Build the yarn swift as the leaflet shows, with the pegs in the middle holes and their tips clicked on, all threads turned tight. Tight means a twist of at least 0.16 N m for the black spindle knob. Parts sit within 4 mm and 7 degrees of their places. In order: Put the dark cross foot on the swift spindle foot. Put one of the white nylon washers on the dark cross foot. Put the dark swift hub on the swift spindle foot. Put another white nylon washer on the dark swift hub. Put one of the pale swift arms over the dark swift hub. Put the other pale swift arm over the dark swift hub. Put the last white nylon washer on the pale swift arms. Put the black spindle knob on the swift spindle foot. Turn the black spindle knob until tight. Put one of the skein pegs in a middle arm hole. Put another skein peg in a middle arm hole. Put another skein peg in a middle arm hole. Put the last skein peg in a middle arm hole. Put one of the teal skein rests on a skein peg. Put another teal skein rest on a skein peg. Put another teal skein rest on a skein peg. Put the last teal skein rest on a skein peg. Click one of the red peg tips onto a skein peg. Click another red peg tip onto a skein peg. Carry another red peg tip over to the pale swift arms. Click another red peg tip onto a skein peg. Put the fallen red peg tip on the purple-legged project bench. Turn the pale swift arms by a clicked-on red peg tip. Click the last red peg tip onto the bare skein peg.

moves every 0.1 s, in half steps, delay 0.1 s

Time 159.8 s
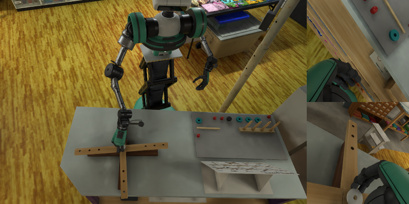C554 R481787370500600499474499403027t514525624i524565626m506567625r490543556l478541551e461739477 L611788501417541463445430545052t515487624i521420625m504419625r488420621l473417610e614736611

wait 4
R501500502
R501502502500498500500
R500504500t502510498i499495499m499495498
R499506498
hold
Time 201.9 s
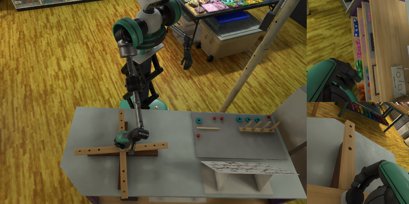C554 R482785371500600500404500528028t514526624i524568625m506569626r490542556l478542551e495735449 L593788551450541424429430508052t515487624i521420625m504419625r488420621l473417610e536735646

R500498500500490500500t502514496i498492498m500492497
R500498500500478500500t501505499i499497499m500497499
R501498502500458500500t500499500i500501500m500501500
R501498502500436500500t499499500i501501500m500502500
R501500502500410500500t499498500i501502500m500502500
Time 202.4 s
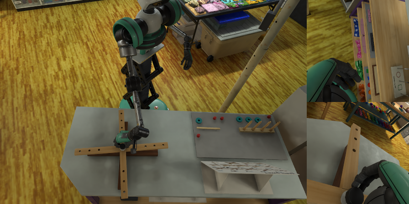C554 R482785371500600500400500508031t515524624i524570625m506570626r490542556l478542551e492743455 L593788551450541424429430508052t515487624i521420625m504419625r488420621l473417610e536735646

R498502501500392500500t499498500i500502500m500502500e430572578
R498502501500384500500t499494500i500505500m500506500r500499501l500499501
R497500500500382500500t500495500i499505500m500505500r500497503l500498504
R498500501500382497500r500498506l500499503
R497500500500382497500l501498503
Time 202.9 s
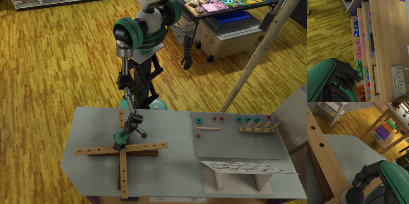C554 R481786371500600500437500423042t514519624i524575625m506576626r490540558l478540553e472756472 L593788552450541424429430508052t515487624i521420625m504419625r488420621l473417610e536735646

R497498500499382498500l501499504e401494526
R497498500499382498500m500499499r500500502l501499504
R496498498500382497500r500500502
R495496497500382497500r500500502l500500502
R496496495500382497500r500500502
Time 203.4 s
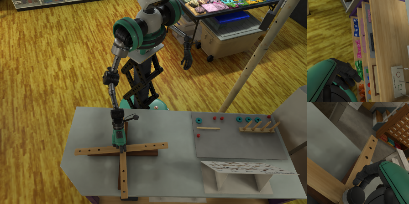C554 R481786371499600500535501406043t515518624i524576625m506576625r490540564l479539558e450750472 L593788552450541424429430508052t515487624i521420625m504419625r488420621l473417610e536736646

R497496497500384497500r500500502e479444433
R497496497502384496500
R500496497502386496500
R497496497500402497500
R496494498500426497500
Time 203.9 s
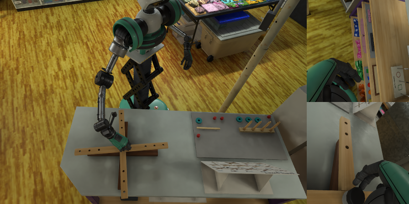C554 R482785371499600500596500472043t515518624i524576625m506575625r490540566l479539559e449737457 L593788552450541424429430508052t515487624i521420625m504419625r488420621l473417610e536735646

R497496500500460500500
R497496500500486500500
hold
hold
R500498500500504500500t500502500i500497500m500498500
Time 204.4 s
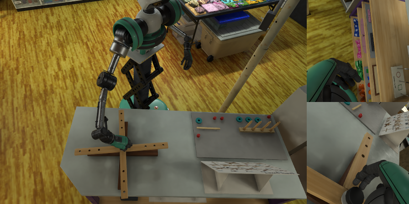C554 R481785371500600500600500506043t515518624i524576625m506575625r490540566l479539559e454729448 L593788552450541424429430508052t515487624i521420625m504419625r488420621l473417610e536735646

R500498500500508500500t500504500i500495500m500496500
R500500500500514500500
R500500500500522500500t500504500i500495500m500496500
R501502502500542500500t500503500i500495500m500496500
R500502500500566500500t500503500i500495500m500496500
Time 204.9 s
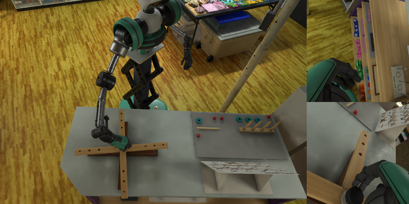C554 R481785371500600500600500493033t515523624i524570625m506571625r490540566l479539559e451734453 L593788552450541424429430508052t515487624i521420625m504419625r488420621l473417610e536735646

R498502501500590500500t500503500i500501500m500499500e470560577
R498500501500606500500t501500500i499499500
R498502501500614500500t501507499i499495499m500496499r500500499l500500499
R500502500500618500500t502514497i499490498m499492498r500500497l501500497e516552563
R502502499500618500500t502519495i499488497m499490497
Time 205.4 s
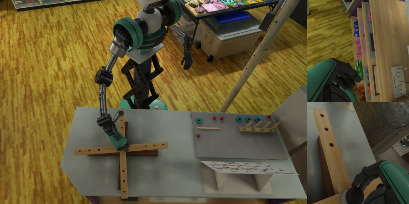C554 R481785371500600500568500427031t515525624i524570626m507571625r490540566l479539559e446745468 L593788552450541424429430508052t515487624i521420625m504419625r488420621l473417610e536736646

R502502499500618500500t501517495r500500497
R500502500500618503500t501518495i498488497m500489497r500500497l501501497
R499500498500618503500
R499500498500618503500r500500497
R499500498501618502500m500490497r500500497l500500498
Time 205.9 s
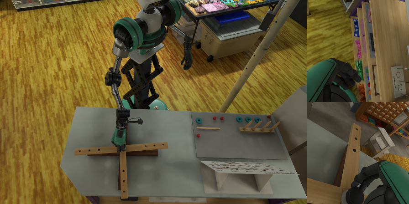C554 R481785371501600500472500404027t515526624i525568625m506569625r490540561l479540555e461755474 L593788552450541424429430508052t515487624i521420625m504419625r488420621l473417610e536736646

R499500498501618502500
R500500500500618503500
R500500500500616503500t502519494r500501498l500501498
R500498500501612502500
R500498500501596502500
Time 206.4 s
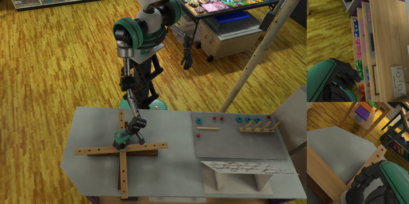C554 R482785371501600499401501485027t515526624i525568625m507569625r490540558l479540552e489745457 L593788551450541424429430508052t515487624i521420625m504419625r488420621l473417610e536736646

R498498501501574502500r499501499l500501499
R498498501500542500500
hold
Rr500502500
hold
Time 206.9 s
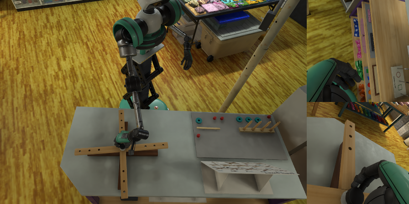C554 R482786371500600500404500529027t515526624i525568625m507569625r490541556l478541551e494735448 L593788551450541424429430508052t515487624i521420625m504419625r488420621l473417610e536736646

R500498500500498500500t502514496i498492498m500493497r500501500
R500498500500490500500t500505499i499497499m500498499r500499500
R501498502500478500500t500499500i500501500m500501500
R501498502500456500500t500499500i500501500
R500500500499434498500t499498500i500502500m500502500
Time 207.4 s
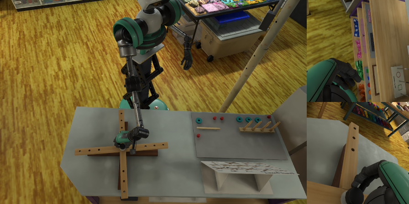C554 R482785371500600500402500518030t516524624i525569626m506570625r490542556l478541551e493737450 L593788551450541424429430508052t515487624i521420625m504419625r488420621l473417610e536736646

R498500501499410498500t499498500i500502500m500502500e446574569
R498502501500394500500t499494500i500506500m500506500r500499501l500499501
R498502501500384500500r500500504l500499503
R498500501500382500500t500496500i499504500r500499504l500498506
R498498501499382498500m500501500r500499507e401522557
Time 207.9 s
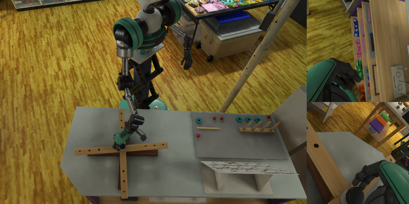C554 R481786371500600500422500437042t515519624i525575626m507576626r490541559l478540553e479753466 L593788552450541424429430508052t515487624i521420625m504419625r488420621l473417610e536736646

R497500500499382498500
R496500498499382498500r500500504l501500502
R496500498500382497500r500500502l501500502
R499498498500382497500r500500502
R497498497500384497500l500500502
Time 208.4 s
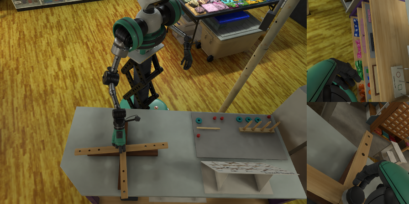C554 R481786371499600500525501403043t515518624i524576626m507576626r490540565l479539558e451751474 L593788552450541424429430508052t515487624i521420625m504419625r488420621l473417610e536735646

R497496497500384497500
R496496495500382497500e482446434
R497496497500382497500
R499496496502386496500
R497494497502404496500
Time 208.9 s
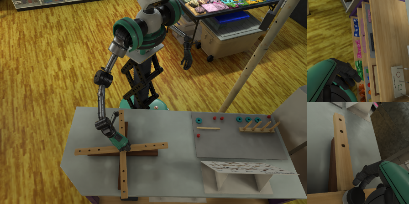C554 R482786371499600500596501472043t515518624i524576626m507576626r490540566l479539559e448737457 L593788552450541424429430508052t515487624i521420625m504419625r488420621l473417610e536736646

R496494498500428497500
R497496500500458500500
R498496501500484500500
hold
hold
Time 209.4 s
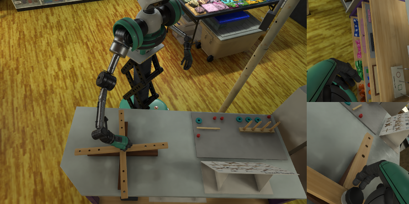C554 R481785371500600500600500506043t515518624i524576626m507576626r490540566l479539559e454729448 L593788551450541424429430508052t515487624i521420625m504419625r488420621l473417610e536736646

R500500500500504500500t500502501i500496500m500497500
R500500500500508500500t500504501i500494500m500494500
R500500500500516500500t500505500
R500500500500524500500t500506500i500494500m500494500
R501502502500542500500t500506500i500494500m500494500
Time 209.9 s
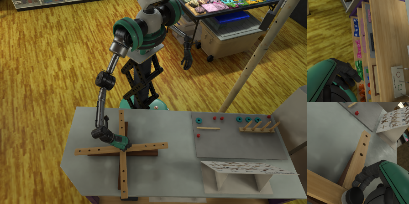C554 R481785371500600500600500496033t515523625i524570626m507571626r490540566l479539559e451732451 L593788552450541424429430508052t515487624i521420625m504419625r488420621l473417610e536736646

R501502502500564500500i500499500m500499500
R498502501500590500500t501504499i500497499m500497499
R497502500500606500500t502511497i499494498m499494497r500501498l500500498e476556582
R498502501500616500500t502518495i499490497m499489496r500500497l501500497
R500502500500618500500t502519494i498488497m499488496
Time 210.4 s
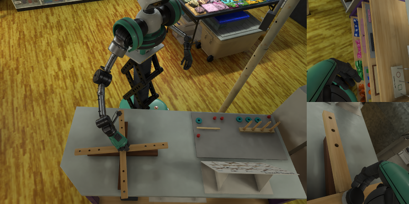C554 R481785371500600500576500434029t515526624i524568626m506570626r490540565l478539559e445741464 L593788552450541424429430508052t515487624i521420625m504419625r488420621l473417610e536736646

R500502500498618501500t502519494r500500497l501501497e534548545
R500502500498616501500i498488497r500500497
R500502500500618500500r500500497l500500498
R499502498501618502500r500500497l500500498
R499502498501618502500
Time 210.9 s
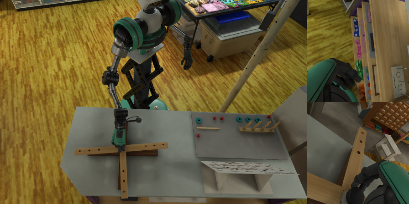C554 R481785371501600500482500402027t515526624i524568625m506569625r490540561l479540555e454753475 L593788552450541424429430508052t515487624i521420625m504419625r488420621l473417610e536735646

R500502500501618502500r500501497l500501498
R498500501501618502500
R498500501503618503500
R500500500503618503500r499501498l500501498
R500498500501614502500
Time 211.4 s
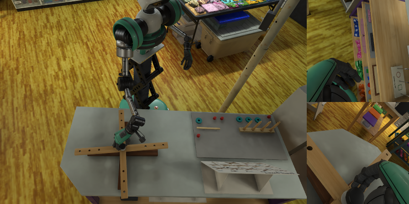C554 R481786371501600499406501465027t516526624i524567625m506568625r490541558l479541552e479752464 L593788551450541424429430508052t515487624i521420625m504419625r488420621l473417610e536735646

R500498503501596502500
R500498503501572502500r500502499
R500498503500542500500
hold
hold
